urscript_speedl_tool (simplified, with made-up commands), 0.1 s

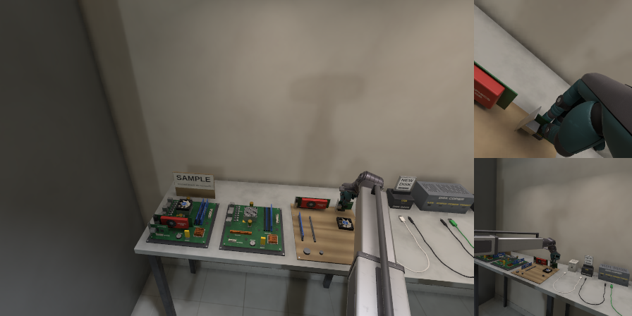R 494 725 798, -1 100 0, 11 0 99, 0, tips 15 43 120, 24 53 121, 6 53 122, -8 29 72, -17 30 63. Base. Camera 782, 0 52 85, 100 0 0

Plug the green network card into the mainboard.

speedl(in_tool([0.000, 0.000, 0.000, 0.00, 0.00, 0.00]), a=5)
rq_move(254)
set_thumb([0.000, 0.000, 0.000])
set_index([0.000, 0.000, 0.000])
set_middle([0.000, 0.000, 0.000])
set_ring([0.000, -0.003, -0.011])
set_little([0.000, 0.000, 0.000])
set_base([0.000, 0.000, 0.00])
